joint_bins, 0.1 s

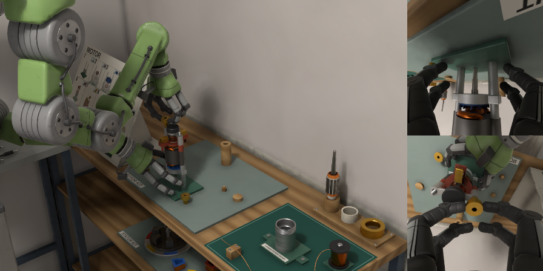R joints -26 -15 60 78 118 149 39, 455 -17 206, 15 5 -99, -27 96 1, 21, tips 19 -19 131, 18 18 131, -18 12 130, -18 -11 129. L joints -41 -25 17 96 154 47 96, 429 -51 42, 66 -36 -66, 48 88 0, 92, tips 18 54 147, 18 -54 146, -18 -54 147, -18 54 147. Torso joints 792. Base. Camera -329 -1300 927, 51 73 -46, 81 -59 -5

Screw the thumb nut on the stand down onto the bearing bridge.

127 128 128 125 121 130 166 11 128 128 128 128 128 128 128 128 128 128 128 128 128 129 127 126 128 126 130 204 128 128 128 128 128 128 128 128 128 128 128 128 131 128 128 128
